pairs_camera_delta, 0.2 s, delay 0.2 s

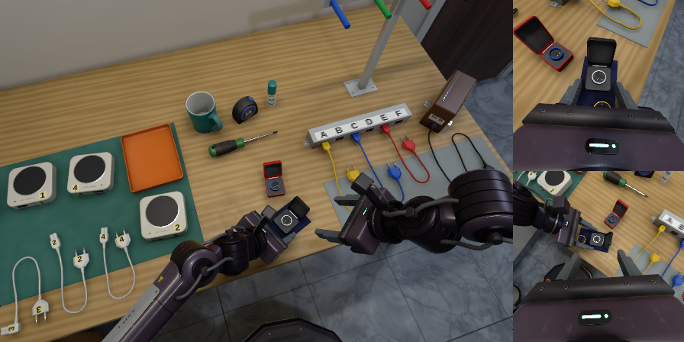R 150 92 657, -47 7 88, 55 -76 35, 70. L 60 135 814, 52 -11 84, 66 68 -32, 62. Camera 815, 1 -42 -91

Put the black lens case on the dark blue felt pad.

R: position x=+0 y=+0 z=+0 | L: position x=-6 y=-4 z=-19 rotation rx=+0.1 ry=+0.0 rz=+0.0
